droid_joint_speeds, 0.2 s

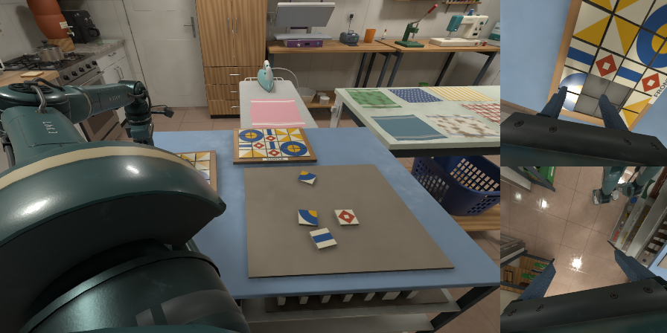R joints 13 116 13 116 -55 101 -150, 299 -375 1241, 0 0 -100, 0 100 0, 110. L joints 79 104 -98 56 -78 76 -70, 168 768 973, -1 0 -100, -35 -94 1, 60. Torso joints 467. Base. Head 55 38. Camera 79 71 1407, 45 65 -61, 82 -57 0

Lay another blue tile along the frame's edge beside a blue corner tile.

[0.00, 0.00, 0.00, 0.00, 0.00, 0.00, 0.00, 0.00, -0.19, 0.23, 0.29, 1.11, -0.25, -0.07, 1.44, 0.46, 0.000, 0.000, 0.000, 0.00, 0.00, 0.00]
